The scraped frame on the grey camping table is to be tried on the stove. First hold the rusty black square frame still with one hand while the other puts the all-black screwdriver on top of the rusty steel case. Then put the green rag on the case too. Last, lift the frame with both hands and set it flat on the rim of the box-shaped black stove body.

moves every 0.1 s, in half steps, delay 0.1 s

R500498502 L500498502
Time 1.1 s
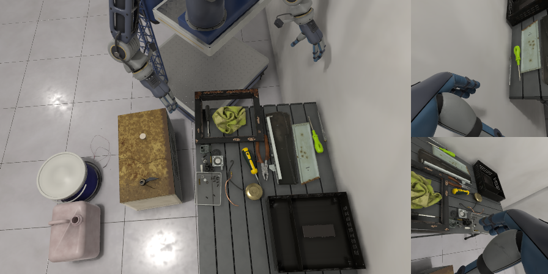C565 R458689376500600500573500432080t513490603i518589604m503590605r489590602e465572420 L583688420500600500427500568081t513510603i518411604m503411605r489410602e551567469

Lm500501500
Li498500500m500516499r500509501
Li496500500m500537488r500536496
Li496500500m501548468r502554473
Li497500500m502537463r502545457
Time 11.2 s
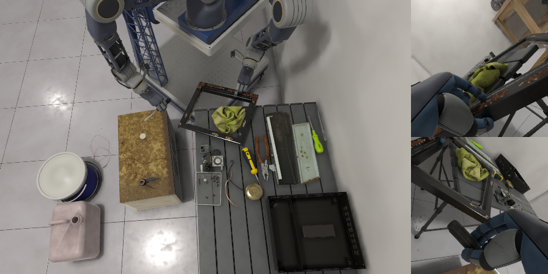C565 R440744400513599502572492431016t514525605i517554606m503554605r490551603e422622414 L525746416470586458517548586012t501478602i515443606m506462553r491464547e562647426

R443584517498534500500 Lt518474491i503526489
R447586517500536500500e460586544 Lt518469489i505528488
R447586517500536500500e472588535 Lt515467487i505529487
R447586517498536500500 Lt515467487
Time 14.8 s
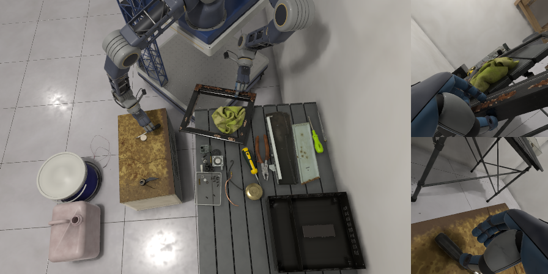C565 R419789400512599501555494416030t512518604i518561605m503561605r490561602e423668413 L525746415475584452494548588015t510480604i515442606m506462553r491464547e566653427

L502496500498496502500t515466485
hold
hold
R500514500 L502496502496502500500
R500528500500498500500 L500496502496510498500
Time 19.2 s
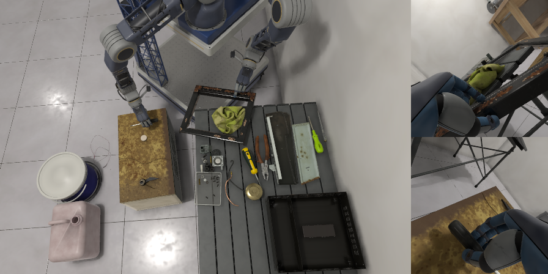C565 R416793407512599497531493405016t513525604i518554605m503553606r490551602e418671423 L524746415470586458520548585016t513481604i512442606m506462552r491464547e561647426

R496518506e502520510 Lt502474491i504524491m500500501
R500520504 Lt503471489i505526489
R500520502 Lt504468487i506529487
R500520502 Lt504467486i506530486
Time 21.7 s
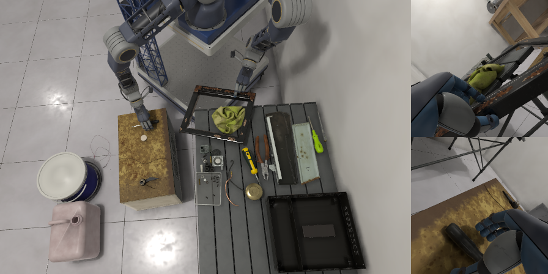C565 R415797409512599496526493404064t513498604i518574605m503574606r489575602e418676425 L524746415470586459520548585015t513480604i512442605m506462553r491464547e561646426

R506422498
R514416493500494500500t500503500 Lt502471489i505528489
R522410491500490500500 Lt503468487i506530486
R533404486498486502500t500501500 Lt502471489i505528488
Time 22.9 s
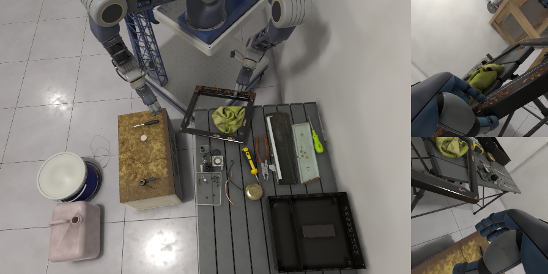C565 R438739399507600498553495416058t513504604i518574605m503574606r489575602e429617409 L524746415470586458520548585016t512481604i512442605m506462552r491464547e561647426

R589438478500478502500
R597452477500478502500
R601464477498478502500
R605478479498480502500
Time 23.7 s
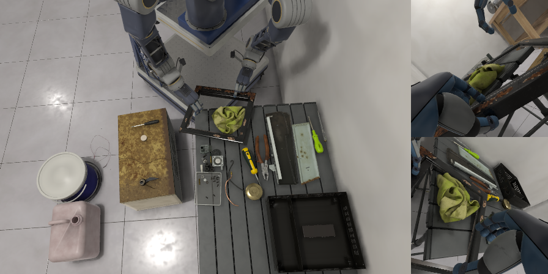C565 R482725389503600500577498436058t513504604i518574605m503574606r489575602e457598396 L524746415470586458520548585016t512481604i512442605m506462552r491464547e561647426

R609508483498482502500
R603506483498484502500
R593506486500486502500
R574504489500488502500
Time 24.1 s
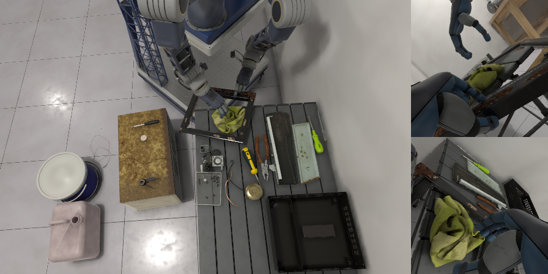C565 R507727385501600500585500448058t513504604i518574605m503574606r489575602e478600387 L524746415470586458520548585016t512480604i512442605m506462552r491464547e561647425

R552502492498490502500
R528500497
hold
hold
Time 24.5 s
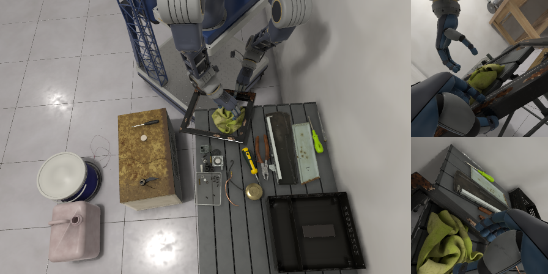C565 R514728384500600499587500451058t513504604i518574605m503574606r489575602e484601386 L524746415470586458520548585016t512480604i512442605m506462552r491464547e561647426

hold
hold
hold
R498498500
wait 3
R500514500t500505500i500494500m500495499r500496500
R502532500
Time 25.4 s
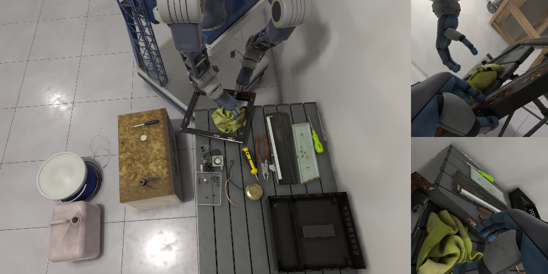C565 R514728384500600499587500451058t513504604i518574605m503574606r489575602e484601386 L524746415470586458520548585016t512481604i512442605m506462552r491464547e561647426

R502544502t500505500m500495500r500496500
R502546502t500504500i500495500m500495500r500495500
R502544500t500504500i500495500m500495500r500495500
R502536500t500504500i500495500m500495500r500495500
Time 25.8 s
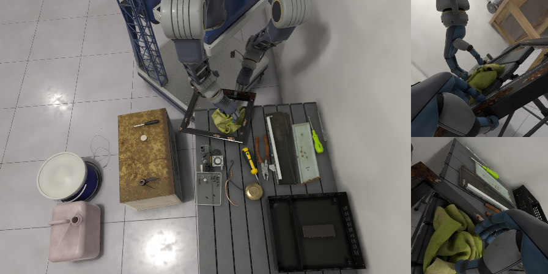C565 R514737383500600500587500451046t513509605i518568605m504569605r489570602e485610381 L524746415470586458520548585016t512481604i512442605m506462552r491464547e561647426

R500530500t500504500i500495500m500495500r500495500
R498526502t500504500i500495500m500495500r500495500
R500516502t500504500i500495500m500495500r500494500
R500504502t500504500i500495500m500495500r500494500
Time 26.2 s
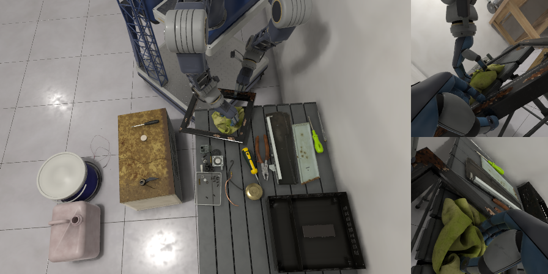C565 R515744383500600500587500451034t513514605i518561605m504561605r489563603e486619378 L524746415470586458520548585016t512481604i512442605m506462552r491464547e561647426

Rt500504500i500495500m500495500r500494500
Rt500505500i500495500m500495500r500494500
Rt500505500i500495500m500495500r500494500
Rt500505500i500495500m500496500r500494500
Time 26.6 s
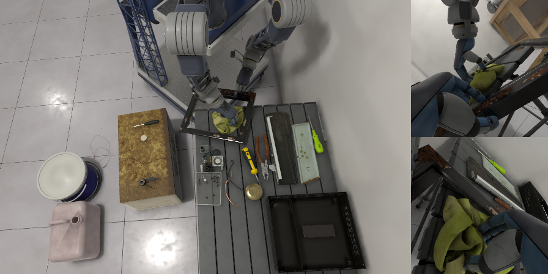C565 R515745383500600499587500451024t513519605i518555605m504556605r489556603e486619378 L524746415470586458520548585016t512481604i512442605m506462552r491464547e561647426

Rt500505500i500495500m500496500r500494500
Rt500505500i500495500m500496500r500494499
Rt500505500i500495500m500496500r500494499 Lt503483496m500500501
Rt500506500i500494500m500496500r500494500
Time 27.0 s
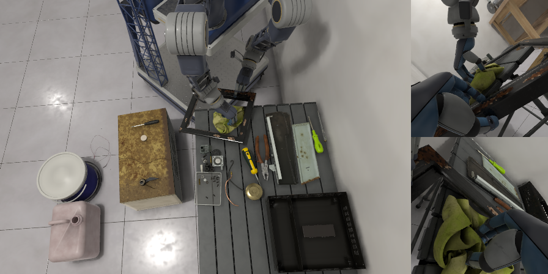C565 R515745383500600499587500451014t513523605i518550606m504551605r489549602e486619378 L524746415470586458520548585016t512481604i512442605m506462552r491464547e561647426

Rt500506500i500494500m500496501r500495500
R500496502t500507499i500493499m500495500r500495500
R500476502t500508499i500492498m500495500r500494499
R500450500t500504499i500492498m500494499r500494500
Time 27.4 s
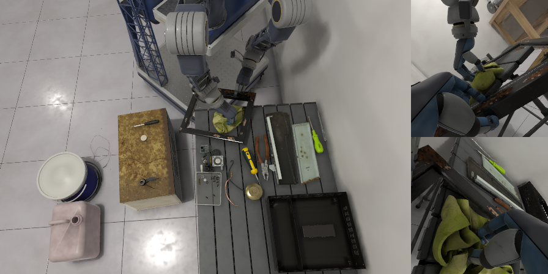C565 R515744384500600499587500451008t513526605i518546606m504547606r489544603e486617379 L524746415470586458520548585016t512481604i512442605m506462553r491464547e561647426

R500424500i499497499m500494499
R500408502m500494499
R498402502t499508498i499496499m500499499
R498404502t501521494i499490496m500496497
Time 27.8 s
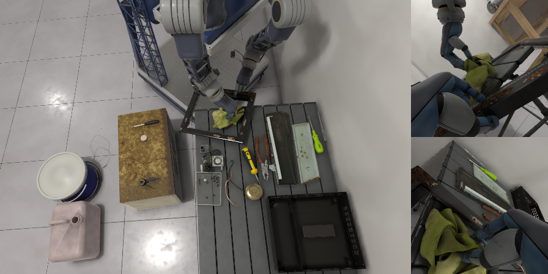C565 R515730383500600499587500451007t513523606i518543606m503542606r489539603e485603385 L524746415470586458520548585016t512481604i512442605m506462553r491464547e561647426

R500422502t503532488i498484493m501493496
R500444502t504538481i498479489m501490494
R500470500t504536482
Rt503536481
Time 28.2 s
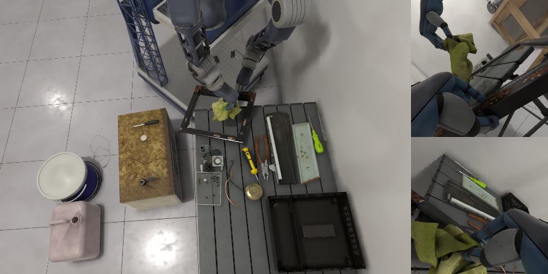C565 R515713383500600499587500451003t514527605i519543606m504542605r489539603e484586396 L524746415470586458520548585016t512481604i512442605m506462553r491464547e561647426

Rt503536482
Rm499490495
hold
hold
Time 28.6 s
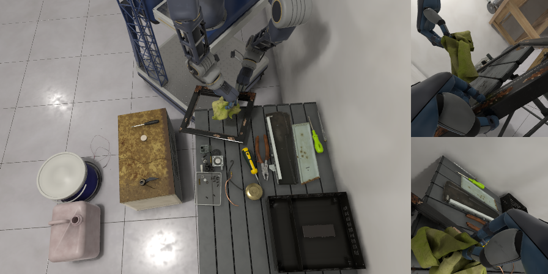C565 R515712383500600499587500451002t514528605i518544606m506542605r489539603e483585397 L524746415470586458520548585016t512481604i512442605m506462553r491464547e561647426

R500498502
R502498502
hold
hold
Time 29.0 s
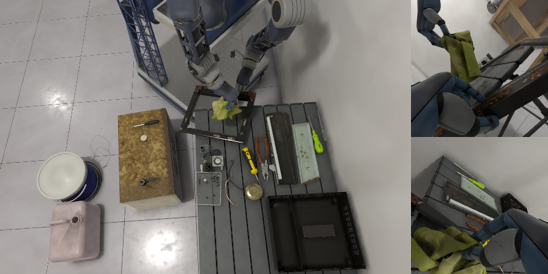C565 R515712383500600499587500451002t514528605i518543606m507542606r489539603e483585397 L524746415470586458520548585016t512481604i512442605m506462553r491464547e561647426

hold
hold
hold
hold
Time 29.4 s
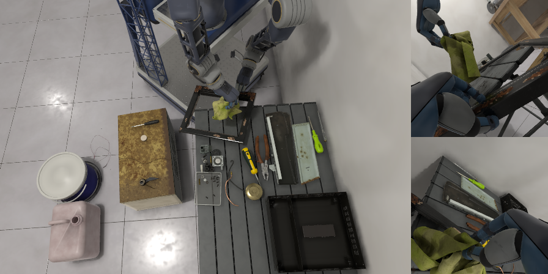C565 R515712383500600499587500451002t514528605i518543606m507542606r489539603e483585397 L524746415470586458520548585016t512481604i512442605m506462553r491464547e561647426

hold
hold
hold
hold
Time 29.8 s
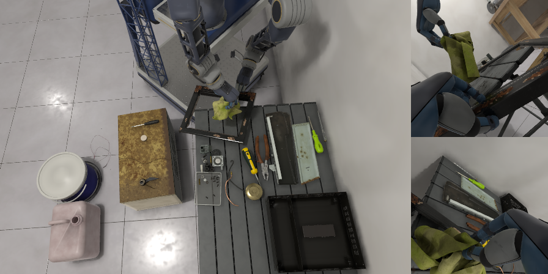C565 R515712383500600499587500451002t513528605i518543606m507542606r489539603e483585397 L524746415470586458520548585016t512481604i512442605m506462553r491464547e561647426

hold
hold
hold
hold
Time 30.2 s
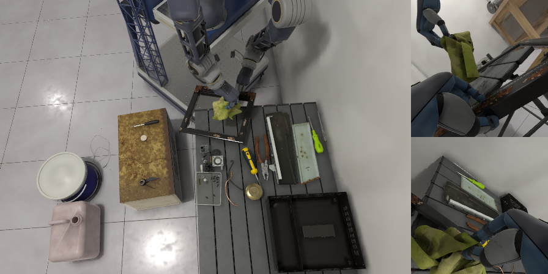C565 R515712383500600499587500451002t513528605i518543606m507542606r489539603e483585397 L524746415470586458520548585016t512481604i512442605m506462553r491464547e561647426

hold
hold
hold
hold
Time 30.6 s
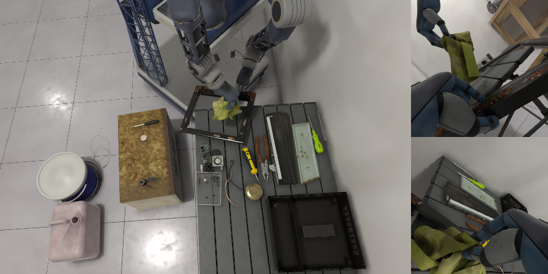C565 R515712383500600499587500451002t513528605i518543606m507542606r489539603e483585397 L524746415470586458520548585016t512481604i512442605m506462553r491464547e561647426

hold
hold
hold
R476496499500506498500
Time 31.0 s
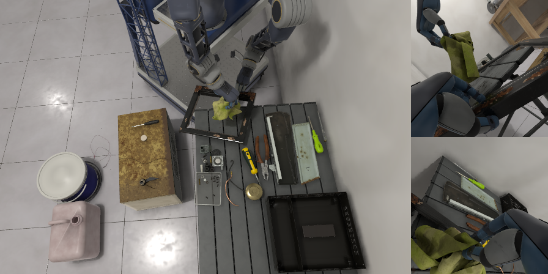C565 R515712383500600499587500451002t513528605i518543606m507542606r489539603e483585397 L524746415470586458520548585016t512481604i512442605m506462553r491464547e561647426

R448492496500512498500
R422490494498518498500
R405488490496522498500
R395488489496526498500 Lt502481495i502516496
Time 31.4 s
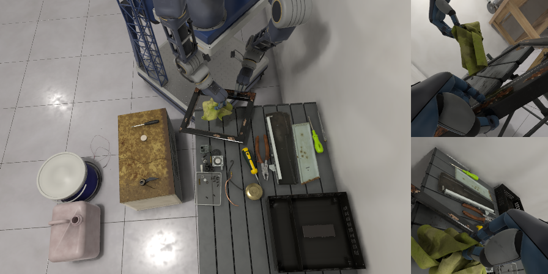C565 R502711382501600498582498443002t513528605i518543606m507542606r489539603e476584400 L524746415470586458520548585016t512480604i512442605m506462553r491464547e561647425

R389486489496526498500 Lt502478493i503519494
R387488487496526498500 Lt503475492i504522493
R387492487496528498500 Lt503477492i504520493
R389500487496530498500 Lt502484495i502514496
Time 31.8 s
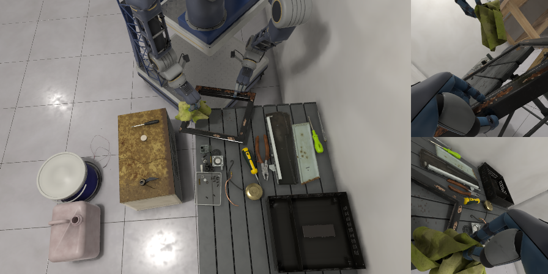C565 R476709379502600495567495426002t512528605i518543606m507543606r489539603e460583408 L524746415470586458520548585015t513480604i513442606m506462553r491464547e561647426

R391510489496530498500
R393524487494530498500 Lt501484496i501515496
R395538487494532498500 Lt502484496
R403552487496532498500
